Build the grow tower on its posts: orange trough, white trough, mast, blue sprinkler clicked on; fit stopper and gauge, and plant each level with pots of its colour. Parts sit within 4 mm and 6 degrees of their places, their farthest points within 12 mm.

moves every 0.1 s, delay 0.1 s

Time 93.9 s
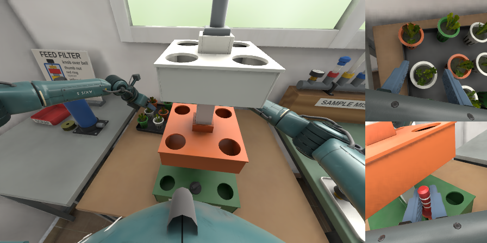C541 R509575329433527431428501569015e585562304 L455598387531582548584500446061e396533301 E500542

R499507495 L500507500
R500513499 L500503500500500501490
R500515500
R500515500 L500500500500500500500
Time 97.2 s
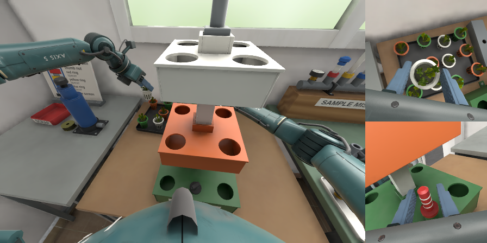C541 R509584328433527431428501569038e585566302 L460562378537582544577500436052e392518295 E500542

R509496510501500500500 L515457475500511500500e500482493
R515494519501501499500 L516458474499512500500
R519493526501503498500 L517458474499512500500
R519494531503505498500 L517458474500513500500
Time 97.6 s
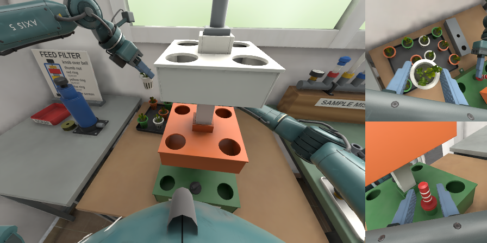C541 R513582332433528431429501570038e584564304 L467543367543582537565500424052e392511292 E500542

R515496533504507497524 L517458474500514500500
R505501530504510494500 L517458474500514500500
R495506525505513493500 L518458475500515500500
R488509521506514493500 L518457475500515500500
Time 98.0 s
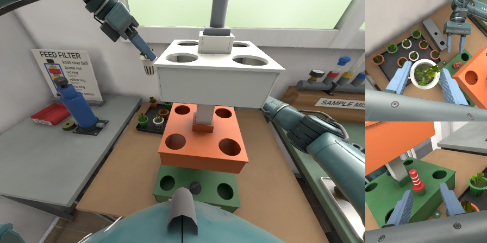C541 R519581346428535440437501577053e580558307 L474525356550582528548500412052e395505292 E500542

R484510519505514493500 L517458475499515500500e517481501
R481510518504513493500 L518459475499516500500
R482508517504511493500 L519462474500517499500
R485506515503508495500 L521469474500517499500
